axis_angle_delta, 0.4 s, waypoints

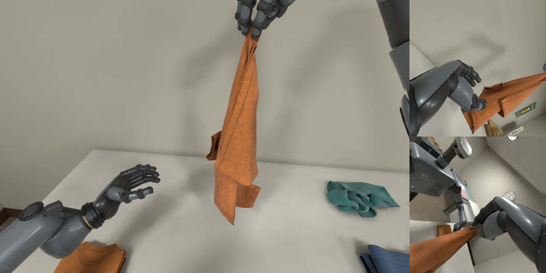R 524 -124 1440, -2 44 -90, -61 70 36, 0, tips 14 48 119, 24 51 123, 6 58 125, -13 51 121. L 511 107 1104, -4 -97 22, -100 4 -2, 44, tips 17 -17 124, 26 -77 125, 6 -77 125, -15 -77 121. Base. Head -4 33. Camera 140 -7 1473, 84 -6 -54, -7 -100 0

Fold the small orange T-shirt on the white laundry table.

right position: -0.4 -0.3 0.3; rotation: -0.30 -0.25 0.92 4.0; thumb: 0.7 2.0 -1.1; index: -0.1 -1.4 -0.7; middle: 0.0 -1.1 -0.6; ring: 0.0 0.0 0.0
left position: -0.2 -0.3 -0.3; rotation: -0.81 0.58 0.00 3.0; gripper: 4.4; thumb: 0.0 0.0 0.0; index: 0.0 0.1 0.0; middle: 0.0 0.0 0.0; ring: 0.0 0.0 0.0
base: 0.0 0.0 0.0
head: 0.0 -0.2
